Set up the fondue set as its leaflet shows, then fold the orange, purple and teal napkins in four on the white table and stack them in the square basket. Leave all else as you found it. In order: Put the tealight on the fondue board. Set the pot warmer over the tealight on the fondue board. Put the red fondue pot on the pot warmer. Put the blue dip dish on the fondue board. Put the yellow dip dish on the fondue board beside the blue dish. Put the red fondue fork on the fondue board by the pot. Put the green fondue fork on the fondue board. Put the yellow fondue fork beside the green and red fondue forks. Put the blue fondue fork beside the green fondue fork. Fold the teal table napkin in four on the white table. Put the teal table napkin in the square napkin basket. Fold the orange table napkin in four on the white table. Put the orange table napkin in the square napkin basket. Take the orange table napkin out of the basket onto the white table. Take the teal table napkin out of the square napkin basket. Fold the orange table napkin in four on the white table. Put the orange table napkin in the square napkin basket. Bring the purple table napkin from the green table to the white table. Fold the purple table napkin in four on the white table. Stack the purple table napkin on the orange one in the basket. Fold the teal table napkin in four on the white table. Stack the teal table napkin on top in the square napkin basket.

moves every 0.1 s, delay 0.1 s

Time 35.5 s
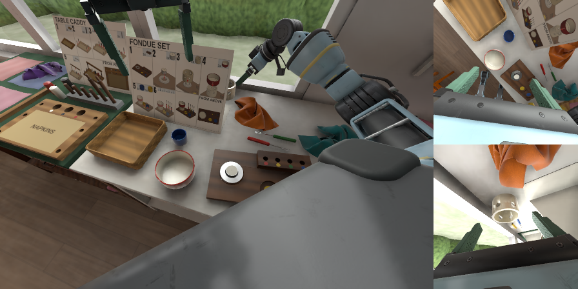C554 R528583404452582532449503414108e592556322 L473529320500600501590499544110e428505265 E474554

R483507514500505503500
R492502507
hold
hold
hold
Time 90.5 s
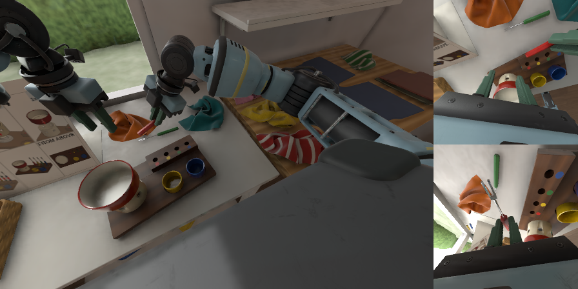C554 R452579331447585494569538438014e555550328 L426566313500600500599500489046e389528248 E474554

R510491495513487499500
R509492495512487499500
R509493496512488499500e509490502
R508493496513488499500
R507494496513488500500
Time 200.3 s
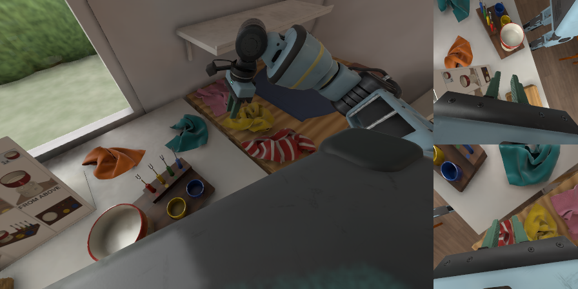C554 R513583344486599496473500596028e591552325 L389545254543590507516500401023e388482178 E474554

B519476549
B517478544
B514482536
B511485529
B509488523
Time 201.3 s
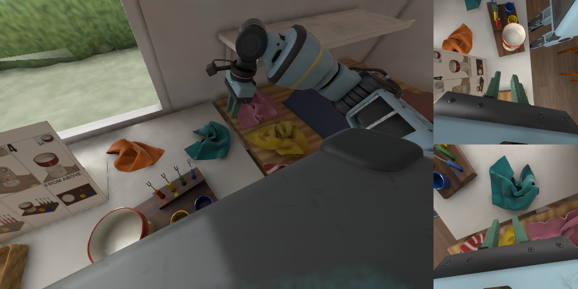C554 R513583344486599496473500596028e592552325 L389545254543590507516500401023e388482178 E474554

hold
hold
E510490
E535465
E565434
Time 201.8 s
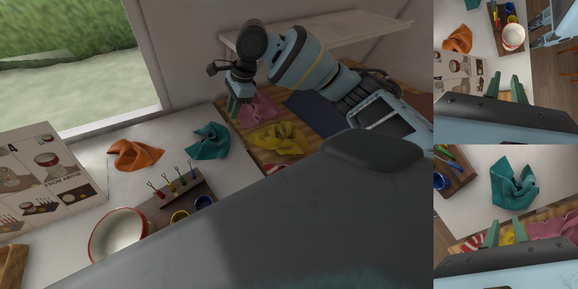C553 R514583343486599496474500597028e592552325 L389545254543590506515500401023e388482178 E475554

E587413
E588412
E567433
hold
hold
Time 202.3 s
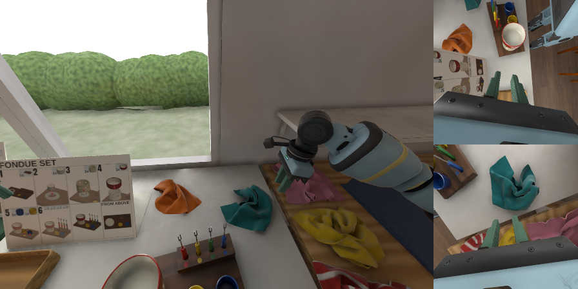C531 R555592325485599502512500599028e621560278 L406554289542590490477500403023e377491219 E497532

hold
hold
hold
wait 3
L501500501501500499500
L502499502502499497500
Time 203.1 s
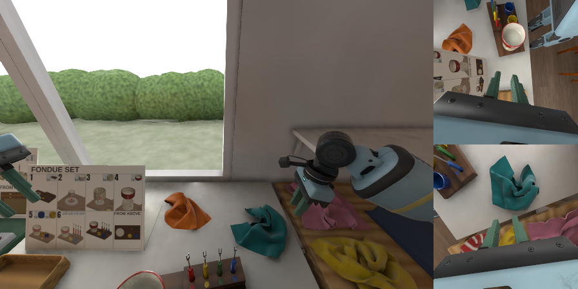C528 R561593321485599502518500598028e624562271 L410555294542590488471500404023e376492226 E500529

L503497502504499495500e497502494
L504496503506499493500
L505496505507498491500e495505491
L506495507508497489500e494506490
L507492509510497488500e493507488
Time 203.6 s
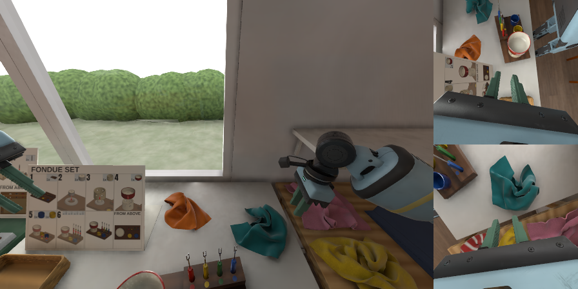C528 R561593321485599502518500598028e624562271 L412553296553585497475513404023e374494222 E500529

L508489510512496486500e491510486
L507488511514495485500e490512485
L506485513515494484500e489515484
L505482515516493483500e488517484
L503481517516492482500e488519485
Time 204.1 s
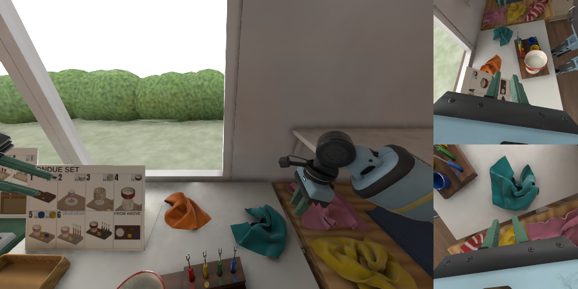C528 R561593321485599502518500598028e624562271 L416546302573565522490541409023e369500215 E500529

L500479518517490482500e488521485
L498478519517489482500e487524486
L495476520517487481500e487526488
L491478521515486481500e488527490
L488481521513484482500e489529492
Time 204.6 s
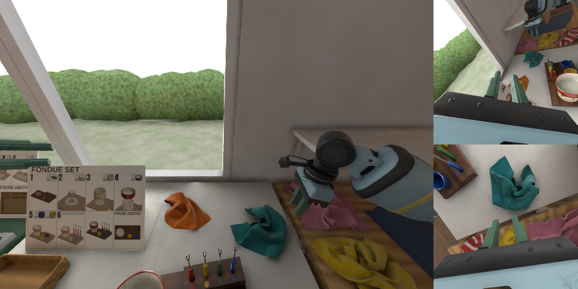C528 R561593321485599503518500598028e624562271 L414535312581526552526565428023e363512208 E500529

L485483522511483483500e490529495
L484486522509483484500e490531497
L483491523506483485500e491530502
L484495523503484486500
L486500522499485487500
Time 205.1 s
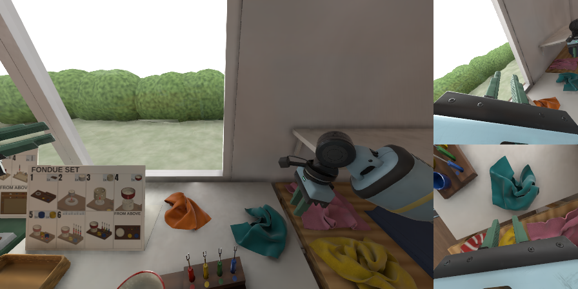C528 R561593321485599503518500598028e624562271 L406527324564493577564561453023e357527206 E500529

L489505522496486488500
L494509522494488489500
L499513521492490491500
L505516520490492493500
L512518518488495495500
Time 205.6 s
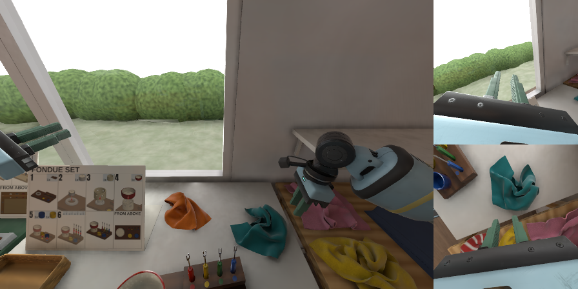C528 R561593321485599502518500598028e624562271 L402532335543491590583542464023e355541212 E500529

L519521515486498497500
L525522511484500499500
L531523507484502502500e502509526
L534522503484505504500e503505526
L537522498484507506500e504499526
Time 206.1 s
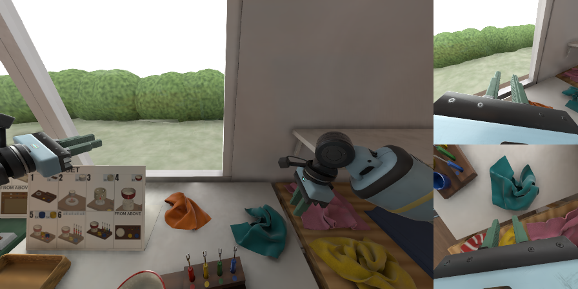C528 R561594321485599503518500598028e624562271 L415544342542515589584530455023e355548225 E500529

L538522493484509508500e504493525
L537520488484510510500e504489522
L537519483484511512500e505487522
L534517479485512512500e507486522
L529517477486513513500e507486520
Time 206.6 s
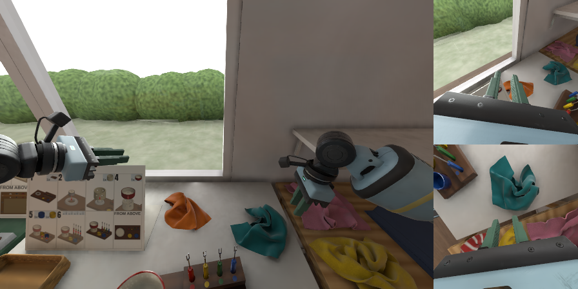C528 R561593321485599503518500598028e624562271 L435555336551547572570526434023e358544237 E500529

L525515474487513514500e507484518
Re500499500 L520513472487513514500e508482515
L516512472487513514500e508481513
L511510472489512513500e508483511
L508508473490511513500e507483509
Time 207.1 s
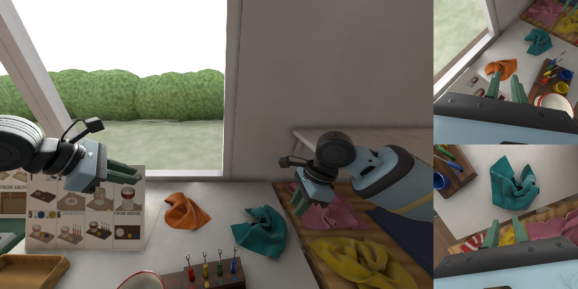C528 R561593321485599502518500598028e624561270 L446562322549574545545522414023e362535246 E500529

L505507474490510512500e508481508
L502505475491510512500e507482506
L499504477492509511500e507485505
L498502479492508510500e506486504
L498502482493507508500e506486503
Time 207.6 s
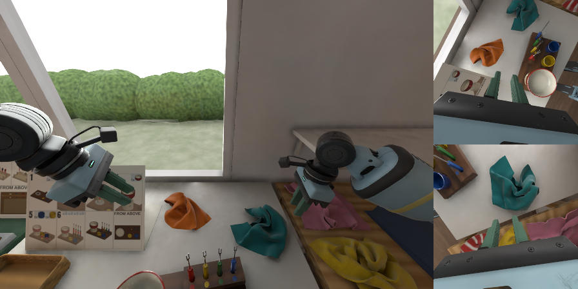C528 R561593321485599502518500598028e624561271 L448565309538589524525515404023e366526249 E500529

L497500485494506507500e505488502
L497500487495505506500e504490501
L498501489496504505500e503493501
L498500492498502504500e503493500
L498500495498501503500e501496500
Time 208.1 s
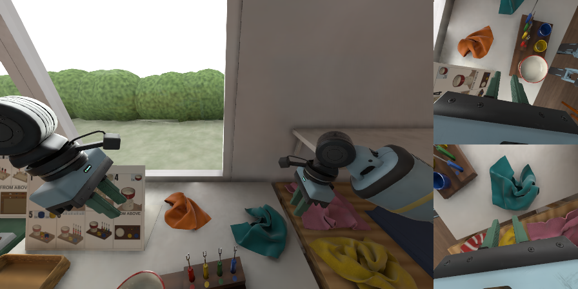C528 R561593321485599502518500598028e624562271 L447565301529595512514508401023e368520250 E500529

L499500498499501501500
hold
hold
R493503507500503499503 L508501507499500500503
R485507514499507497508 L516503514499500501507e513499522
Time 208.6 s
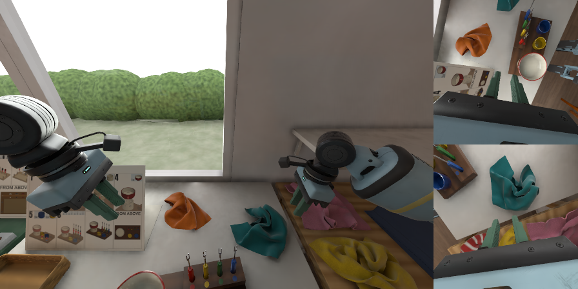C528 R560593321485599503518500598028e624562271 L447565301528595511513507401023e369520251 E500529

R478511521498511496500 L523507521498500501500
R474514525498514495504 L527510526497500501505
R474515525499514495500 L529512526497501501500
R476517524499515495505 L530514525497501501505
R479518522498515494500 L529516523498500501500
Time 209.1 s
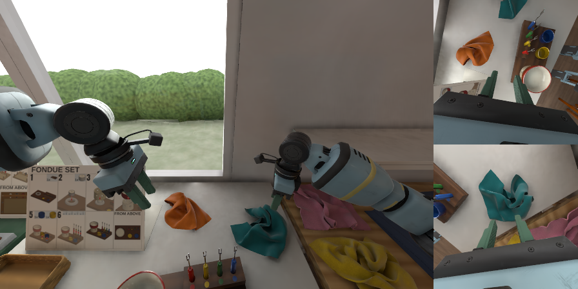C528 R548600333494600502539501592045e610564282 L460570313526597505512502401040e380518266 E500529

R480519521498516495500 L529519523498500501506e531501527
R483520519500515497500 L527522522e529502523
R485522518501514499503 L527524520500500500506
R487523516501514500500 L526527518
R488523514500513500500 L524529518501500499506
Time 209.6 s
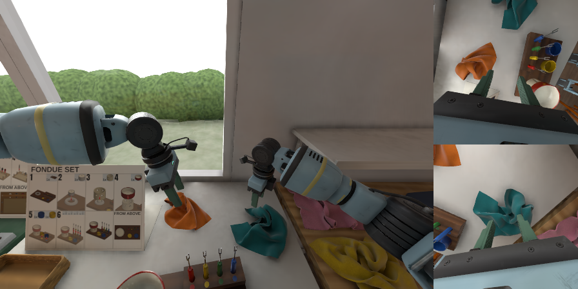C528 R538611343500600500563500577048e594566289 L475581324524597502512500401052e397519280 E500529

R491524512500513500500 L522532516
R493523511501512500500 L520532514e523513516
R495517507501509500500 L515525510e518510511
R498512504500506500503e495503500 L510516506
R499506501 L505508502500500500500
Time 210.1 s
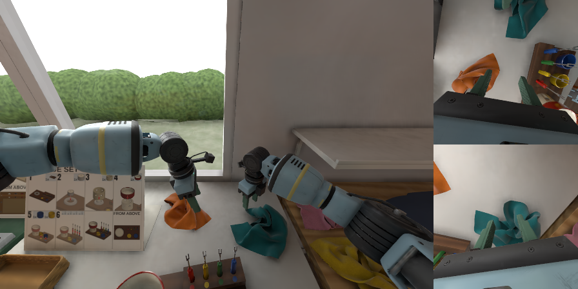C528 R534621348500600500578500562048e585570291 L485596331525597503512500401058e408526288 E500529

hold
R500503499500500500500
hold
hold
R500499500
hold
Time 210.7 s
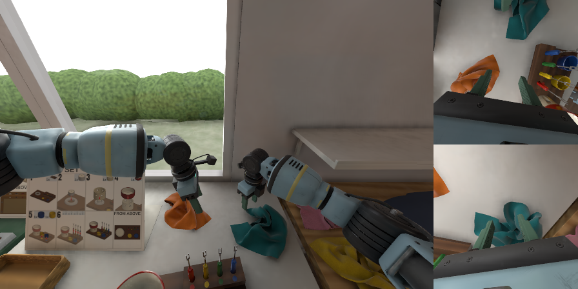C528 R534623349500600500579500561051e585571291 L486598332525597503512500401058e410527290 E500529

hold
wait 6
R500507500
R499515499500500500497
R499522499
R499525499
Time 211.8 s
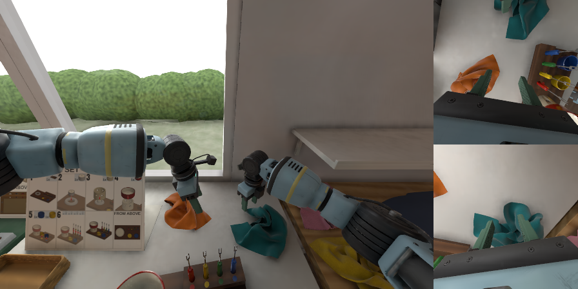C528 R534626349500600500579500561048e584573291 L486598332525597503512500401058e410527290 E500529

R499527499
R499525499
R499521499
R500514499
R500507499
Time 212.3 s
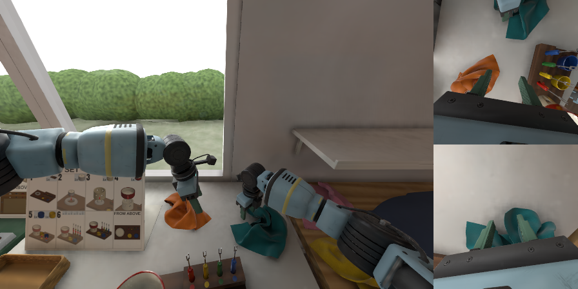C528 R534639348500600500579500561048e582578289 L486598332525597503512500401058e410527290 E500529

hold
hold
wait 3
R500500500500500500490
hold
hold
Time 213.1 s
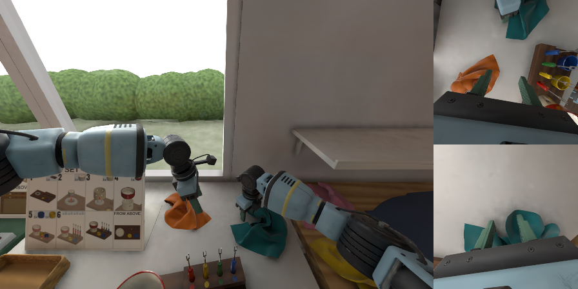C528 R534641348500600500579500561039e582579289 L486598332525597503512500401058e410527290 E500529

hold
R500500500500500500491
hold
hold
hold
R500500500500500500492
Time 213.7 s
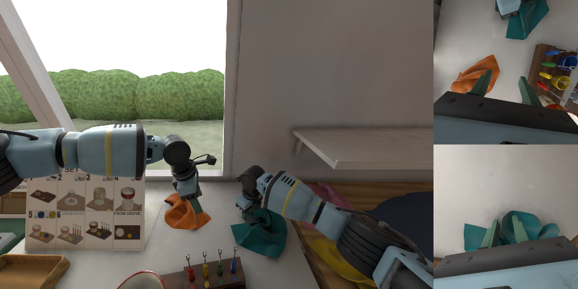C528 R534641348500600500579500561029e582579289 L486598332525597503512500401058e410527290 E500529

hold
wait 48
R500500500500500500490
hold
hold
hold
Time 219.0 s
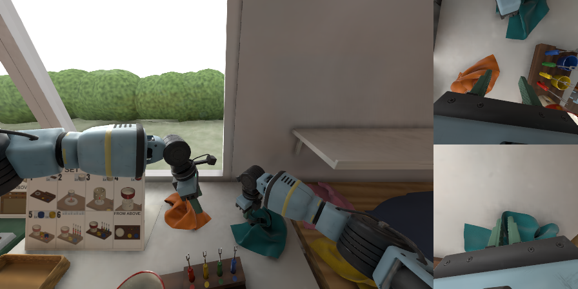C528 R534641348500600500579500561011e582579289 L486598332525597503512500401058e410527290 E500529

R500500500500500500495
R500500500500500500495
R500500500500500500495
hold
hold
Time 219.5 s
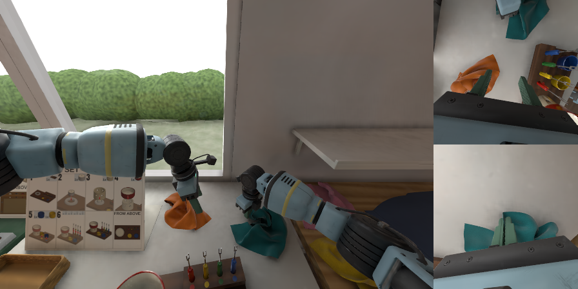C528 R534641348500600500579500561002e582579289 L486598332525597503512500401058e410527290 E500529

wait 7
R500495500500503500500 L504505501
R500489500500507500500 L509510501
R500484501500510500500 L515515501
R500482500500512500500 L518518502
R500483500500514500500 L519519502
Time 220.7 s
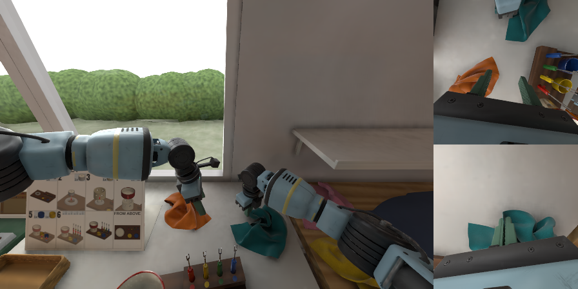C528 R534636348500600500584500554002e583578289 L490601332525597503511500401058e413530291 E500529

R500485500500516500500e503492502 L518518502
R500487500500517500500 L516515503
R502490501500517500500 L514513503
R504493501500517500500 L514512502
R505493502500517500500 L514513501
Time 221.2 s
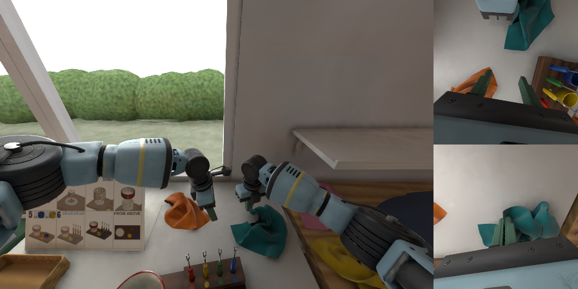C528 R534629348500600500596500528002e584575290 L499610334525597503512500401058e422535295 E500529

R506493502500517500500 L513512502
R507493503500517500500 L512511502
R509494504500517500500 L512511503
R510494504500517500500 L512510502
R511495504500517500500 L511510501
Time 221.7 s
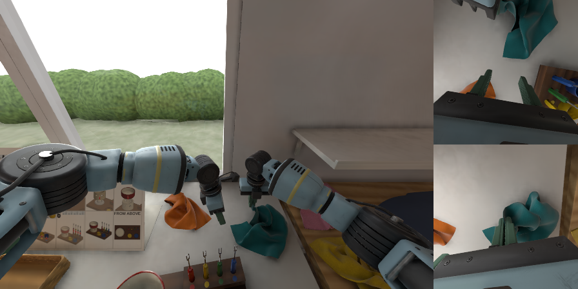C528 R537625350500600500600500496002e585575290 L506617335525597503512500401058e429540296 E500529

R512495505500517500500 L510509502e512503501
R514496506500518500500 L510509502
R515496506500518500500 L509507502
R516497506501517500500 L508507501
R517498507501517500500 L507506502
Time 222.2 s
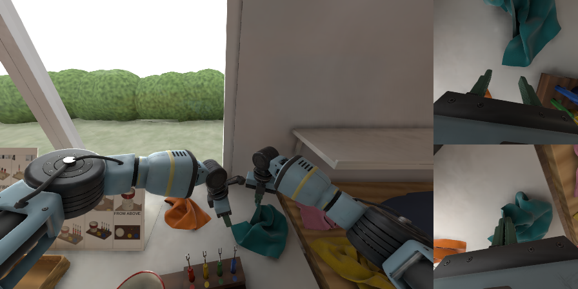C528 R544622353500600500593500464002e587574289 L511621336525597502512500401058e436543297 E500529

R518499507500517500500 L506505502
R517498507500516500500 L505504502
R514499506500513500500 L504503501
R510500504500509500500e503495500
R505500502 L501500500
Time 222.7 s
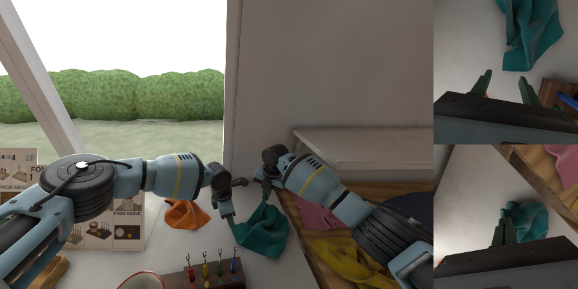C528 R553622356500600500579500438002e590573289 L514624337525597503512500401058e439546297 E500529

hold
R499500500500500500500
hold
R500500500
hold
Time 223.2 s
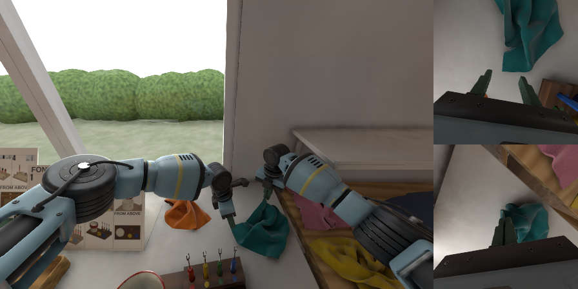C528 R554622357500600500577500436002e590572289 L515624337525597503512500401058e440546297 E500529

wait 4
L501504501500499501500
L502509501500498502497
L504515501500497503500
L504517502500496503500
L504518501499496503500
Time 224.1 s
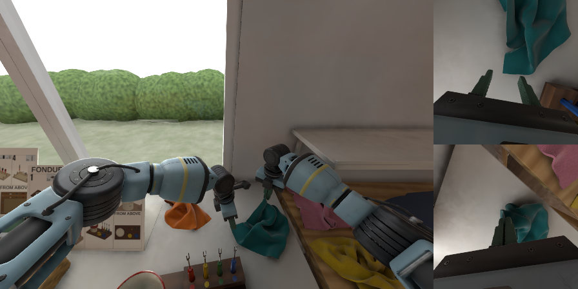C528 R554622357500600500577500436002e590573289 L516629338521598503515500401055e442548297 E500529

L504517502499496503496
L505518501500496503500
L504517502500497503500
L503514501500498503500
L502509501500498502500
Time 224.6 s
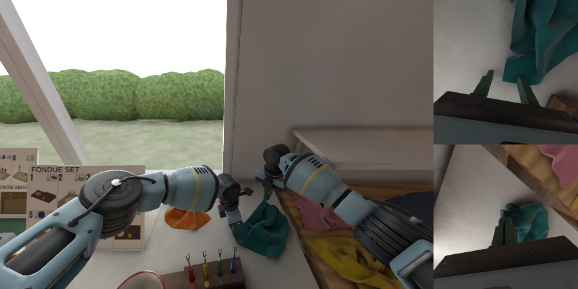C528 R554622357500600500577500436002e590573289 L518638338516599503522500402051e450555296 E500529

hold
L501502500
hold
hold
L500502500500500500490
hold
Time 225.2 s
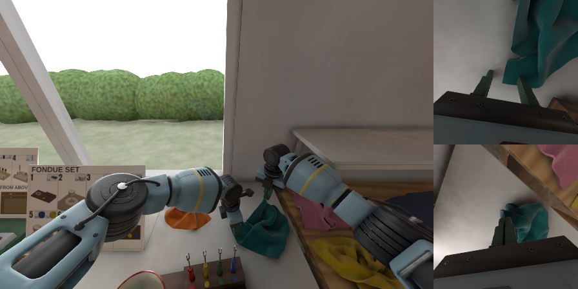C528 R554622357500600500577500436002e590573289 L518639339514599503523500403051e453556295 E500529

hold
hold
L500502500501500500490
hold
hold
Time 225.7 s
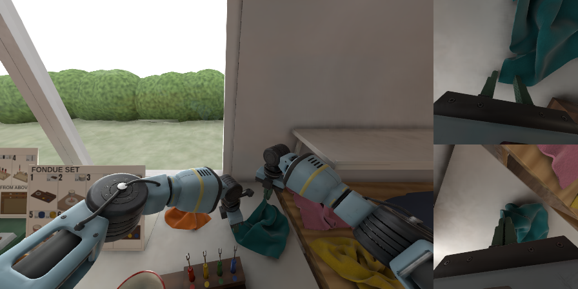C528 R554622357500600500577500436002e590573289 L519639338515599503523500403031e453556295 E500529

hold
L499502501500500500491
hold
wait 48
L500502500500500500490
Le502497500
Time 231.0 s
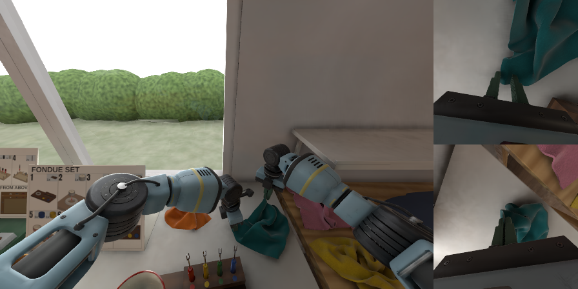C528 R554622357500600500577500436002e590573289 L519639339515599503523500403023e452556295 E500529

hold
hold
hold
L499502501501500500494
L499502501501500500494
